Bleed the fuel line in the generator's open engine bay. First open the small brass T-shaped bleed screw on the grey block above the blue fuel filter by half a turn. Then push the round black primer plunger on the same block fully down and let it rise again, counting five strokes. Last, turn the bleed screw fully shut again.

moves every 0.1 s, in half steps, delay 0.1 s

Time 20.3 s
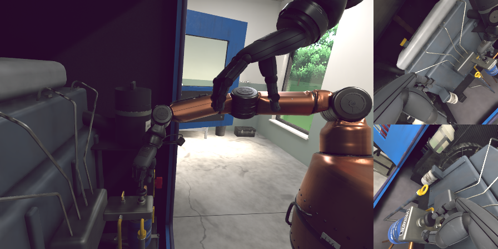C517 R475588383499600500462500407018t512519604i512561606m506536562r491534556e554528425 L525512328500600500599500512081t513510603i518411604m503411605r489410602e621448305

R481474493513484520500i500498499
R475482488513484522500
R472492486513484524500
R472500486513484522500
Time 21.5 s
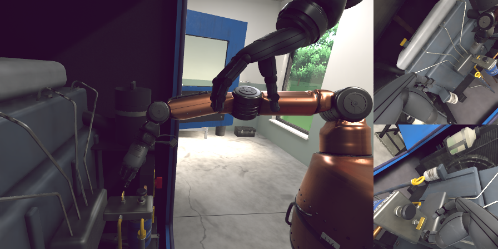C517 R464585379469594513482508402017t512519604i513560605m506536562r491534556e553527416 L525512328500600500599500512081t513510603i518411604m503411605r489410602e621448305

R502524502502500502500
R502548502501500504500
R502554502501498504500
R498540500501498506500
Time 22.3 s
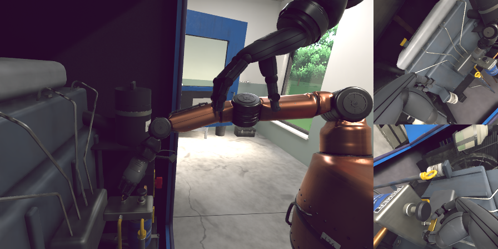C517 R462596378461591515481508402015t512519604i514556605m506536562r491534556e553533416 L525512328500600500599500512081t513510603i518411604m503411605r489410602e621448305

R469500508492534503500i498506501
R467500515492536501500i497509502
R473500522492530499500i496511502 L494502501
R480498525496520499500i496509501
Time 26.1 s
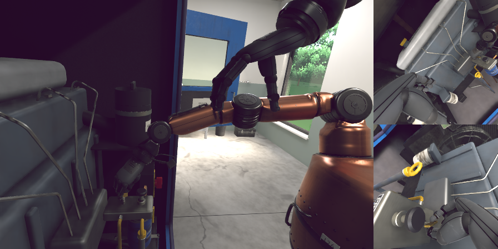C517 R460596377473595515451500413003t509529603i514551606m506537554r491534549e553533414 L525512328500600500599500512081t513510603i518411604m503411605r489410602e621449305

R497496504488536488500
R497496504490538488500
R495496503489538490500
R495496503489538490500t506510497i501487495r500501499
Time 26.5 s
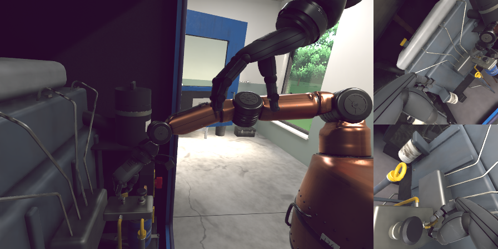C517 R460596377485598512431499428003t508529603i514551606m506537553r491535548e553531412 L525512328500600500599500512081t513510603i518411604m503411605r489410602e621449305

R497496504489538490500
R497498504489538490500
R497496504491538493500
R497496504493538493500
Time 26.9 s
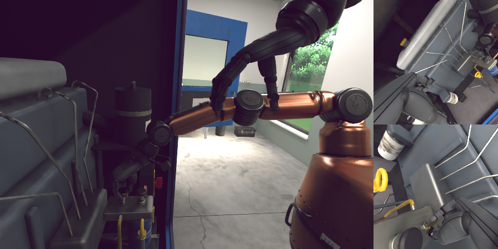C517 R460596377495600506415499448002t507529603i514550605m506537553r491536547e553530410 L525512328500600500599500512081t513510603i518411604m503411605r489410602e621449305

R497496506495540493500
R497496506495540493500
R499496506497540495500
R499498506498540498500
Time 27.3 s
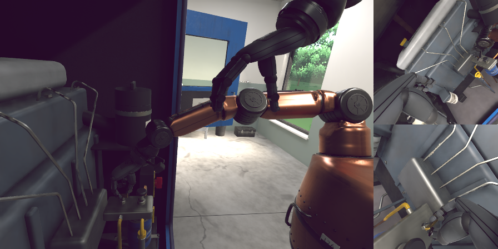C517 R459596376501600501404502472002t506529603i514549605m506537553r491536547e553528406 L525512328500600500599500512081t513510603i518411604m503411605r489410602e621449305

R499496506498542498500
R501496506498542500500
R501496506498540502500
R501496506498540502500e504502484
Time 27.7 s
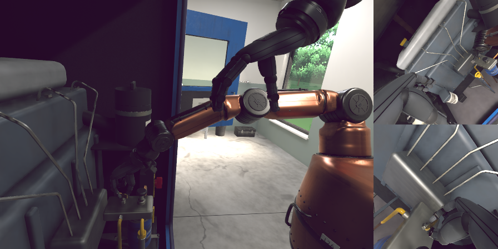C517 R459596376503600498400503500001t506530603i514549605m506537553r491536547e553526401 L525512328500600500599500512081t513510603i518411604m503411605r489410602e621449305

R503496507495540503500
R503498507495540505500
R503498507495540505500
R505498507493540505500
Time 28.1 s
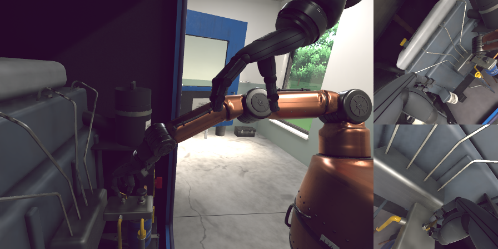C517 R459596376499600494404501527001t506530603i515549605m506537553r491536547e554526398 L525512328500600500599500512081t513510603i518411604m503411605r489410602e621450305

R505498507491540505500
R505498505489538506500
R507498505489538506500
R507498505489538508500
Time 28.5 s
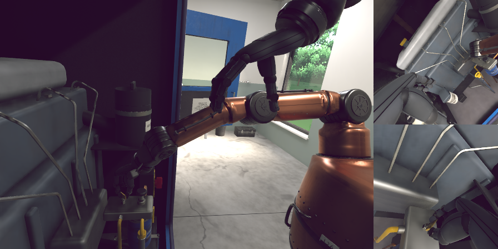C517 R459596376493599488414500552000t506530603i515549605m506537553r491536547e554527394 L525512328500600500599500512081t513510603i518411604m503411605r489410602e621450305

R507500505489538508500
R508500503487538508500
R508500503486536510500
R508500503486536512500
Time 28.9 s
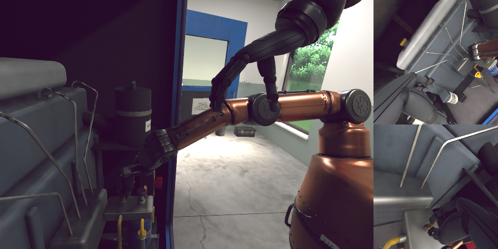C517 R459596376483597482431501572000t506531603i515549605m506537553r491536547e555527392 L525512328500600500599500512081t513510603i518411604m503411605r489410602e621450305

R508502503488536512500
R510502501488536512500
R510502501486536514500
R512502502486536514500
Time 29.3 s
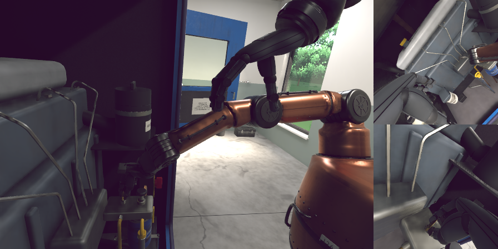C517 R459596376470593479450503586000t506531603i515548604m506537553r491536547e556527389 L525512328500600500599500512081t513510603i518411604m503411605r489410602e621450305

R512504500486536514500
R512506500486534514500
R514506500488530514500
R514508500490524511500
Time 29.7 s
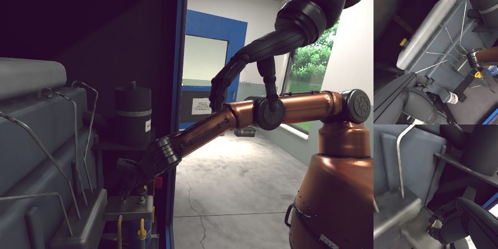C517 R459596376455586478471509595000t504532602i515545603m506537553r491536547e556527387 L525512328500600500599500512081t513510603i518411604m503411605r489410602e621449305

R514510500493516505500
hold
hold
hold
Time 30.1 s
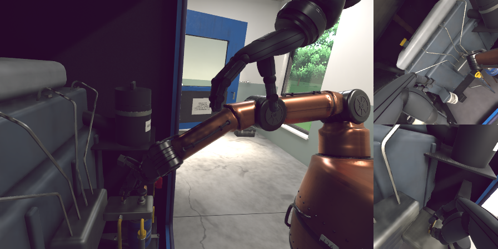C517 R459595376447582479480512597000t501533601i515545603m506537553r491536547e557527386 L524512328500600500599500512081t513510603i518411604m503411605r489410602e621449305

R510506501505492493500t511505500i500495499r500500501
R506500501510484487500t511497502i499503501m500499504r500499504
R506486503510486487500t509490503i498511502m500498506r500498506
R506468503508492489500t509491502i498510501m500500505r500499505
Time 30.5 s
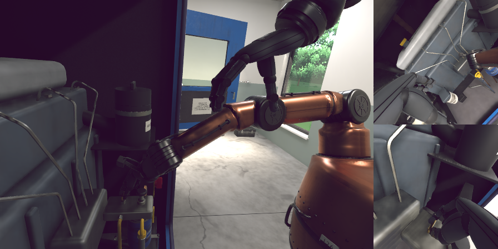C517 R459595376452585479474510596000t503532602i516546604m506537554r491536548e557528387 L525512328500600500599500512081t513510603i518411604m503411605r489410602e621450305

R507448505505490491500t510478502i498522500m499500505r500500505
R510436503505484491500t507469500i498531499m499501504r500500504
R519426507506480487500t502467498i499532498
R531422509508478485500t500478498r500499501e510392532
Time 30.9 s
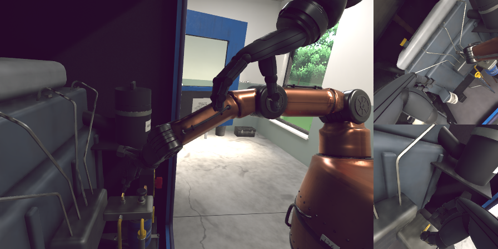C517 R460586377461590479466507594029t513511605i513569606m505536561r491534555e556518389 L525512328500600500599500512081t513510603i518411604m503411605r489410602e621450305

R545420513508476485500e516386541 L502500500
R552422516508474485500t499497500i500502500
R560428519509472483500
R562434519508474485500
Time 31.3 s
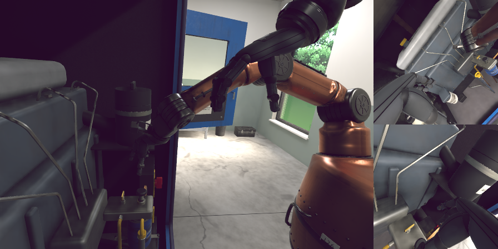C517 R471568381476595480448505586062t513489603i513590603m505537562r491534556e561489398 L525512328500600500599500512081t513510603i518411604m503411605r489410602e621449305

R560442519508476485500
R552454516506480487500
R542464514506484489500
R531476511505488493500
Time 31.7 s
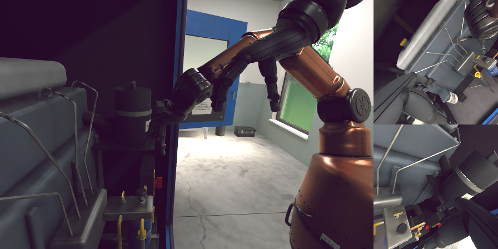C517 R482557384487597482436506577061t513489603i513588604m505537562r491534556e567477404 L525512328500600500599500512081t513510603i518411604m503411605r489410602e621449305

R518486505
R506494501500498498500
hold
hold
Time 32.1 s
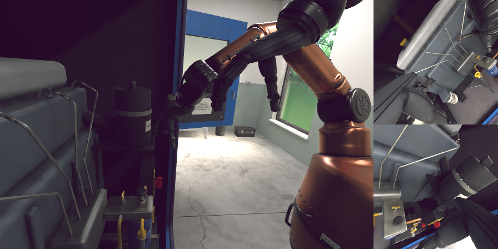C517 R486554385492598483432507573061t513489603i513588604m505537562r491534556e570473407 L525512328500600500599500512081t513510603i518411604m503411605r489410602e621449305

hold
R500500500
hold
hold
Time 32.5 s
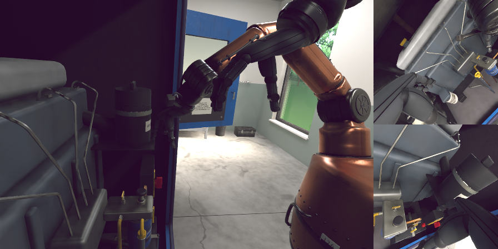C517 R486554386492598483432507573061t513489603i513588604m505537562r491534556e570473407 L525512328500600500599500512081t513510603i518411604m503411605r489410602e621449305

hold
hold
hold
hold
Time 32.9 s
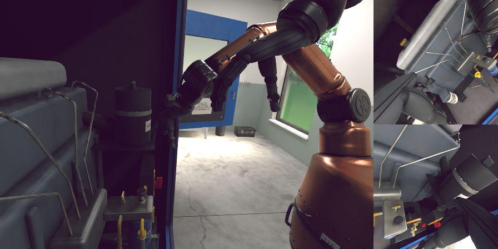C517 R486554386492598483432507573061t513489603i513588604m505537562r491534556e570473407 L525512328500600500599500512081t513510603i518411604m503411605r489410602e621449305

done
